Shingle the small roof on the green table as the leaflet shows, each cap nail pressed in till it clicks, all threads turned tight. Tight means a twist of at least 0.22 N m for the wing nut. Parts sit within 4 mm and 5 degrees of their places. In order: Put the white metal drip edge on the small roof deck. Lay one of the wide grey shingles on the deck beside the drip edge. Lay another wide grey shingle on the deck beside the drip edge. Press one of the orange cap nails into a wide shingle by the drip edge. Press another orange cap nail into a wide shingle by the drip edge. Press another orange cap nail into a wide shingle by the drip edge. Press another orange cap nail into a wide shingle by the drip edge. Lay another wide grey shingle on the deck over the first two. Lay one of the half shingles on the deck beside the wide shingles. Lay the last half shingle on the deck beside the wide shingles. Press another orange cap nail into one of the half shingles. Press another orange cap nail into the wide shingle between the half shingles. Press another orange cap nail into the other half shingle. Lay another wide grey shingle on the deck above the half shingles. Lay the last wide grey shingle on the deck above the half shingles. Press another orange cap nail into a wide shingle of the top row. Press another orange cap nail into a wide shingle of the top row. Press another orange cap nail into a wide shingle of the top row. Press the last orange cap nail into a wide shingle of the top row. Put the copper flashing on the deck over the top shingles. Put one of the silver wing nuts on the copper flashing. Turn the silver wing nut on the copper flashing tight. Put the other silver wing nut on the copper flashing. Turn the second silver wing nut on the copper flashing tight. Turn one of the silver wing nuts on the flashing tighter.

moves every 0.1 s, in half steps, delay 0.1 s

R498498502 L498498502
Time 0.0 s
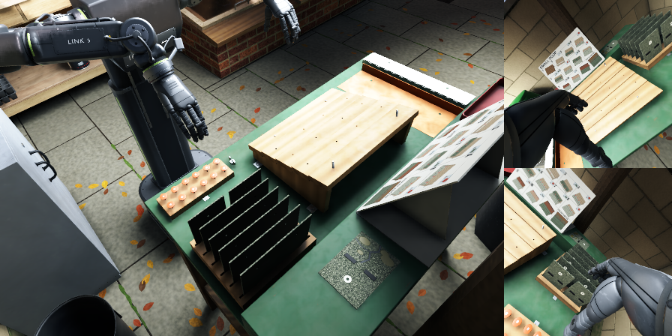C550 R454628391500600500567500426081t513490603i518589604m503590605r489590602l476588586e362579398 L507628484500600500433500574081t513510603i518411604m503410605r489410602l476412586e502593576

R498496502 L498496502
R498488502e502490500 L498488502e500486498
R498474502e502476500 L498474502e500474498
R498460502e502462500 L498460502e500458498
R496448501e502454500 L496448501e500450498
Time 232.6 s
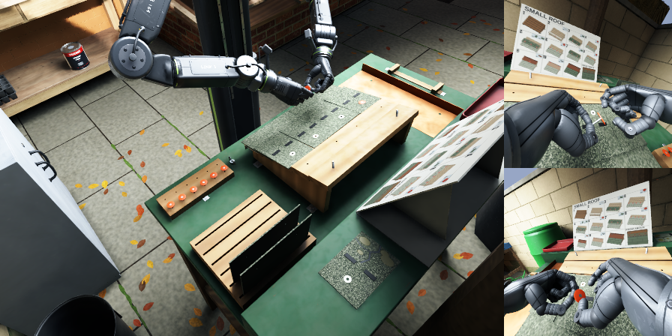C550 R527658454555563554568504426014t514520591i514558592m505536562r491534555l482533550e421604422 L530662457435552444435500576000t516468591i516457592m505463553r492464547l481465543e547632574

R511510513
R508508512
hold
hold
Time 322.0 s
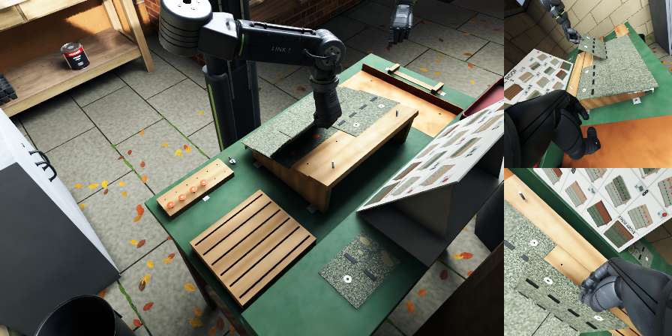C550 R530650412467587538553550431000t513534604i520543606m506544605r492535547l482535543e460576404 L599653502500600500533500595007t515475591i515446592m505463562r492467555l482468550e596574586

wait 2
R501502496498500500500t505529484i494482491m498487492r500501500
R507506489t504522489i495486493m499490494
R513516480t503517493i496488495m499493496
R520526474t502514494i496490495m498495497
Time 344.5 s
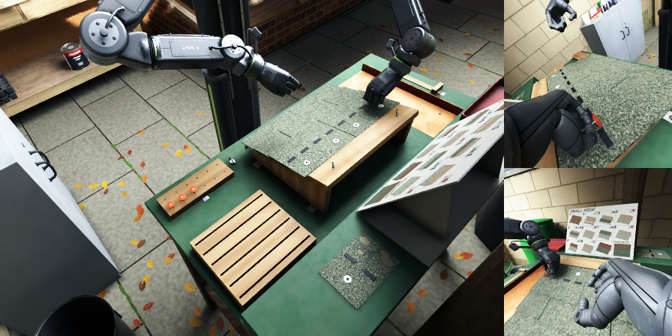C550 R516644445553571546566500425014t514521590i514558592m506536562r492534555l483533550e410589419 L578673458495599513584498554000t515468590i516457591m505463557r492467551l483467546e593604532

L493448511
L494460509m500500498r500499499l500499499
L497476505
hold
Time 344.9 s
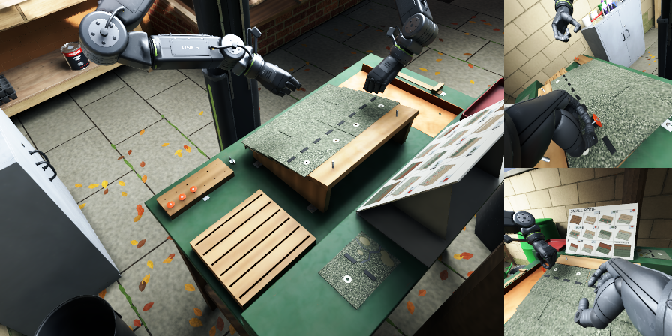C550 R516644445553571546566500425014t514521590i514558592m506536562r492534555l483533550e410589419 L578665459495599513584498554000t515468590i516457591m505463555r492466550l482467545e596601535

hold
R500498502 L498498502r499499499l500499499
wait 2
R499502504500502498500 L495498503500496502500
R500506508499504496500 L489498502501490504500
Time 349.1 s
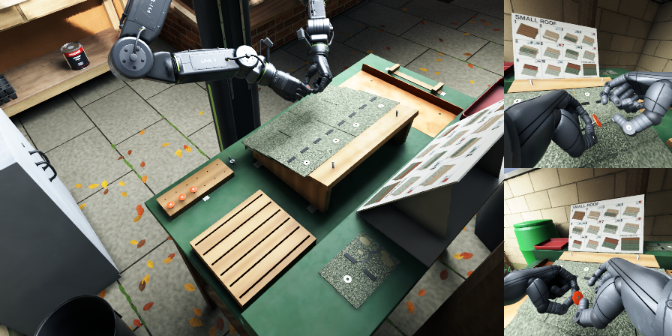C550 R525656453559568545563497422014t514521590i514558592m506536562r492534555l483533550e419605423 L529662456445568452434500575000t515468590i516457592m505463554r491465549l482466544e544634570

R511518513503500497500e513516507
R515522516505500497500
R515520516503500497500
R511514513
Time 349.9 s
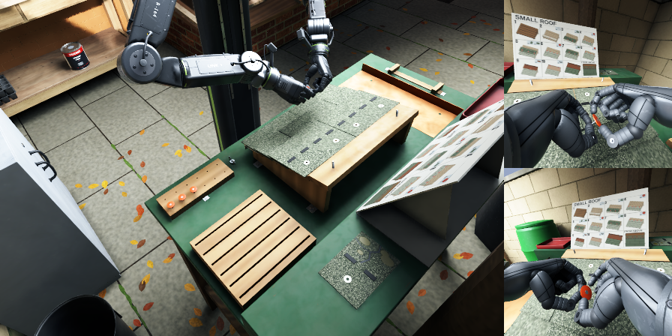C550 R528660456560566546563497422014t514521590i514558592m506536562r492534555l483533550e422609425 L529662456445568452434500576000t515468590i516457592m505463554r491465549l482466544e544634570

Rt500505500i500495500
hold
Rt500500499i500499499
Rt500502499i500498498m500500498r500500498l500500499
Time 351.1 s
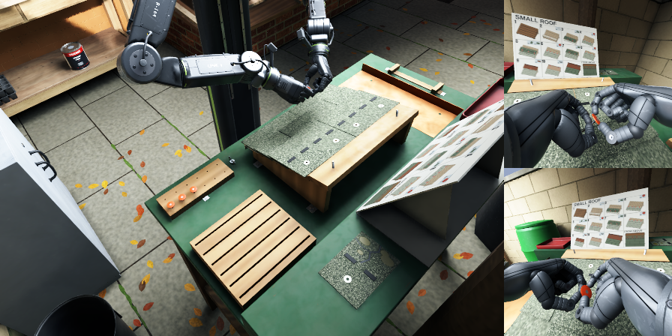C550 R528660456560566546563497422009t515524590i515554591m506537555r492534550l482534545e422609425 L529662456445568452434500576000t515467590i517457592m505463554r491465549l482466544e544634570

Rt500503499r499501499 Lt500498499i500502499
Lt500501500i500501500
Li500499500
Lt500502500i500498500
Lt500503500i500497500
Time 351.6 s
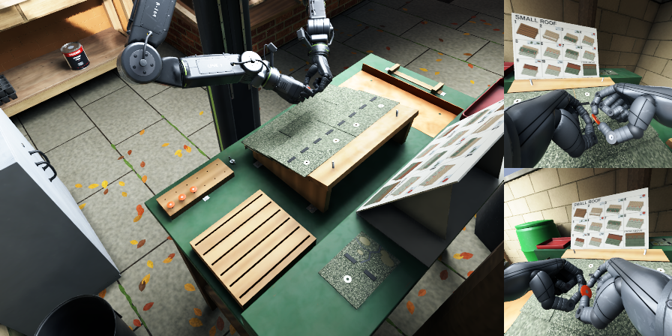C550 R528660456560566546563498422008t514525590i515554591m506538555r491535550l482534545e422609425 L529662456445568452434500576000t515469590i516456592m505463554r491465549l482466544e544634570

Lt500503500i500497500
Lt500507500i499490500m500500503r500500502l500501502
Lt500505500i499492500m500500505r500500503l500501503
Lt500503500m500500505r500500503
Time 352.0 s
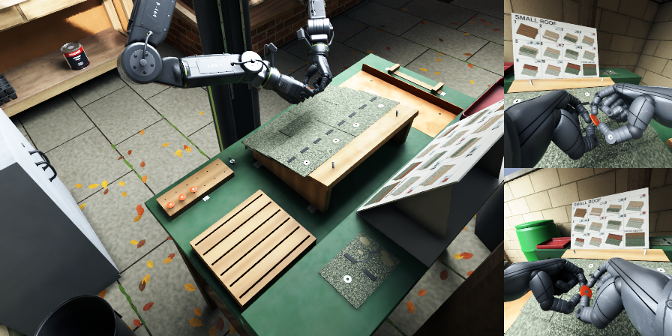C550 R528660456560566546563497422008t514525590i515554591m506538555r491535550l482534545e422609425 L529662456445568452434500576004t514473590i516450592m505463556r491465550l482466545e544634570

Li499498500m500500505r500500503l500500502
L501496504
L503494505l501500501
L508488510m500500501r500500502l501500501
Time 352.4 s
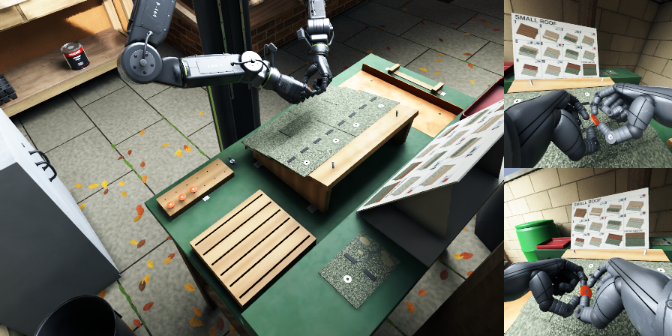C550 R528660456560566546563497422008t514525590i515554591m506538555r491535550l482534545e422609425 L529662456445568452434500576007t514475590i515446592m505463562r491465553l481466548e545634571

L514478518
L525466526l500500501
L534456532r500501501
L536456533
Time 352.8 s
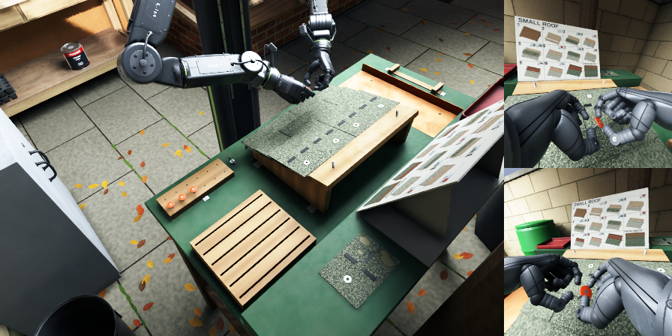C550 R528660456560565546563497422008t514525590i515554591m506538555r491535550l482534545e422609425 L532658459445568452434500575008t514475590i515446592m505464562r491465555l482466549e548632574

L530462529l500500501
L520474521e531484515
hold
Ll501501500
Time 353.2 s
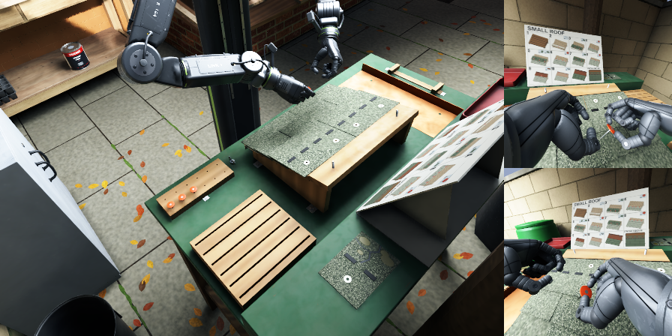C550 R528660456560566546563497422008t515525590i515553591m506538555r491535550l482534545e422609425 L537652463445568452434500575008t514475590i515446592m505464562r491466555l482467550e554629577

hold
hold
L506498508501504496500
L520498513502508492500
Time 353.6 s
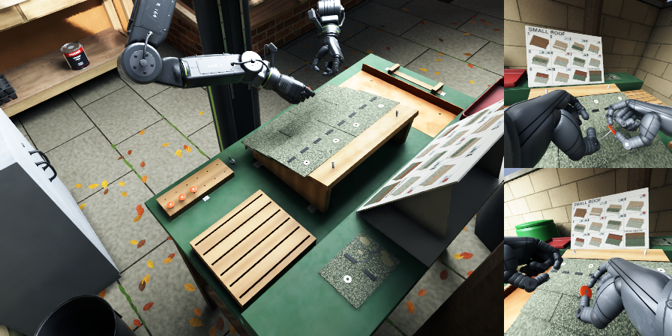C550 R528660456560566546563497422008t515525590i515553591m506538555r491535550l482534545e422609425 L538652464445568452435500576008t514475590i515446592m505464562r491466555l482467550e554629577

L538498523503516486500
L554500533504524480500
L567500542504532474500
R503498503498498502500 L572498545505534470500
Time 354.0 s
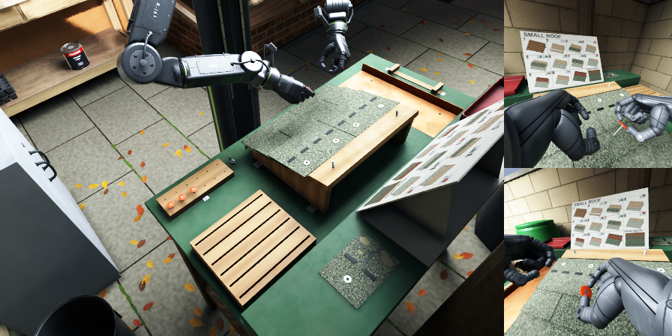C550 R528660456560566546563497422008t515525590i515553591m506538555r491535550l482534545e422609425 L545652468447575460445505583007t514475590i515446592m505464562r491466555l482467550e568621580

R514498503493492503500 L576498546505536470500
R526498502487488505500 L575498548507536471500
R541498499478482507500 L576498546507536471500
R554496498472476508500 L576498546507534469500
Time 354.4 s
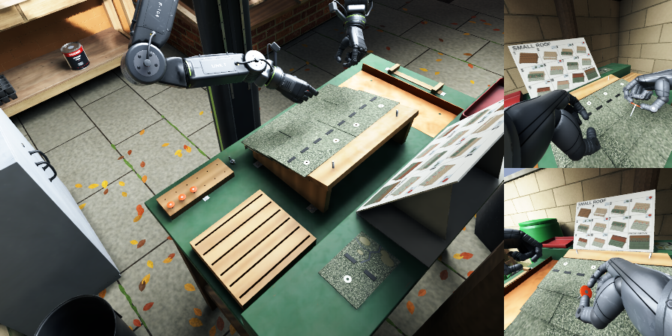C550 R533660456554571545569493428008t515525590i515553591m506538555r491535550l482534545e427609423 L560652477455586475468511594007t514475590i515446592m505464562r491466555l482467550e584604582

R562496498467472509500 L576498546507534469500
R566494498467470511500 L575498548507534471500
R566496498464470513500e598474465 L575498548505536470500
R566494498464472513500e602468467 L573498547505536470500
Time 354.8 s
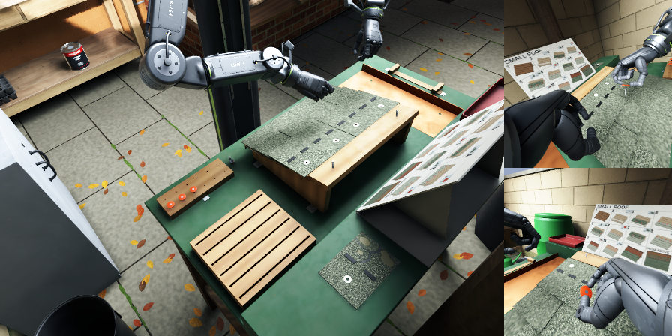C550 R544660455542582538581485443008t515525590i515553591m506538555r491535550l482534545e441607417 L574653486468594486489511599007t514475590i515446592m505464562r491466555l482467550e593589584

R566494500465472511500e601464471 L573498547505536468500
R566494500467472511500e601462478 L571498547507536469500
R566496498467470511500 L571498547507536469500
R566496498467470511500 L570500546507536471500
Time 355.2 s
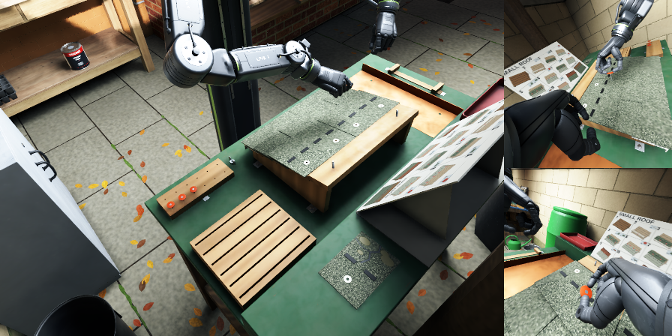C550 R554660455533590528589481458008t515525590i515553591m506538555r491535550l482534545e458601413 L585653493481598494509508599007t514475590i515446592m505464562r491466555l482467550e595581586

R566496500465470511500 L568500544507534471500
R566496500465470511500 L563500541506532473500
R566496500464472513500 L550498534505526479500
R566496500465472511500 L536498524504518484500
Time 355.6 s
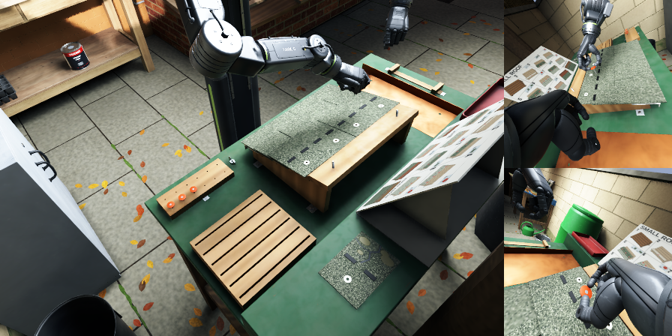C550 R567660454522597512596481482008t515525590i515553591m506538555r491535550l482534545e475594414 L598653501497600500530501596007t514475590i515446592m505464562r491466555l482467550e595577587

R564496500465472511500 L517498514502510490500
R564496500465470511500e598440528
R562498499467472511500 L500498502500502498500
R560502499469474511500e583458541
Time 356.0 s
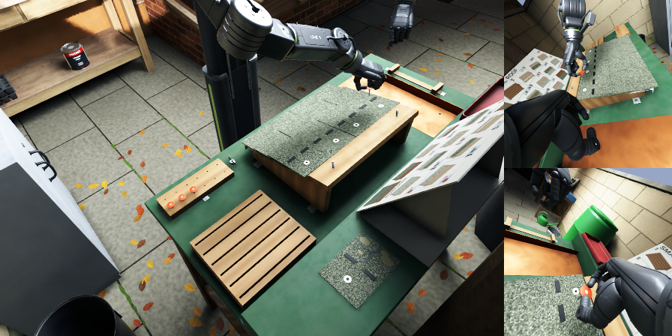C550 R577661454516599498599484500008t515525590i515553591m506538555r491535550l482534545e491585418 L600653502500600500532500595007t514475590i515446592m505464562r491466555l482467550e595576587

R547512500474478508500e559488540
R534522502480484506500
R518528502487490501500
R506528501494496501500
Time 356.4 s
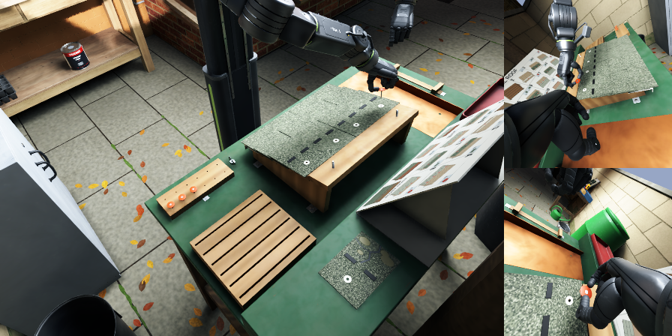C550 R584664453512598486599489512008t515525590i515553591m506538555r491535550l482534545e499584424 L600653502500600500533500595007t514475590i515446592m505464562r491466555l482467550e595576587

hold
hold
hold
hold
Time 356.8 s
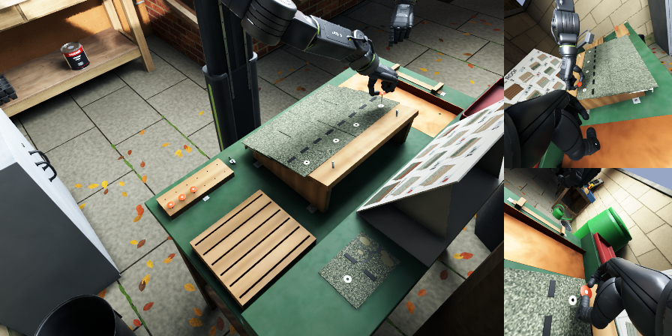C550 R584666454512598485599489513008t515525590i515553591m506538555r491535550l482534545e500586425 L600653502500600500533500595007t514475590i515446592m505464562r491466555l482467550e595576587

hold
R496500499
L494498499
hold
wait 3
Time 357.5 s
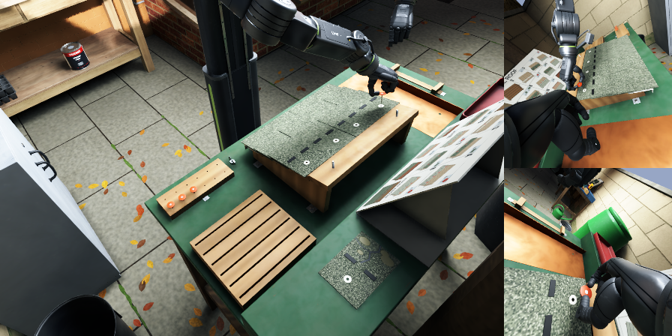C550 R584666453512598485599489512008t515525590i515553591m506538555r491535550l482534545e500586425 L600653502500600500533500594007t514475590i515446592m505464562r491466555l482467550e595576587

R498498500502500498500
R496500499507498495500
R497504497514496493500
R495506495519496490500
R495508493519496490500
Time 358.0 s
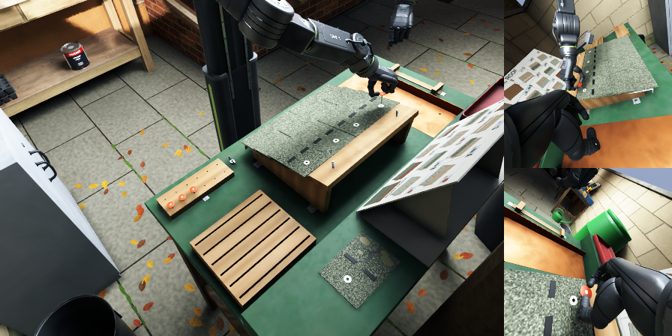C550 R584667453516598493598485513008t515525590i515553591m506538555r491535550l482534545e497588424 L600653502500600500533500595007t514475590i515446592m505464562r491466555l482467550e595576587

R495510493514498491500
R497512497
R498510498
R498510500
